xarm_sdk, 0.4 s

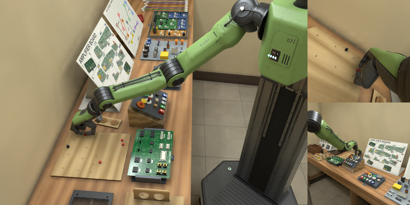R 615 -503 9, -1 0 -100, 63 -78 -1, 7, tips 17 31 107, 18 63 108, 6 44 74, -10 40 66. Base. Camera 981 330 894, -51 -57 -64, -73 69 -2
arm.set_servo_cartesian([615.4, -502.6, 8.8, -179.6, 0.2, 38.8])
arm.set_gripper_position(65)
arm.move_thumb(17.1, 30.9, 106.5)
arm.move_index(17.6, 62.9, 108.3)
arm.move_middle(6.4, 43.6, 74.0)
arm.move_ring(-9.9, 39.9, 66.0)
base.move(0.0, 0.0, 0.0)

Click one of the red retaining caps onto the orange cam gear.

arm.set_servo_cartesian([615.9, -502.7, 4.8, -179.8, 0.1, 39.1])
arm.set_gripper_position(67)
arm.move_index(17.4, 62.7, 108.2)
arm.move_middle(6.4, 43.7, 74.2)
arm.move_ring(-9.9, 40.0, 65.3)
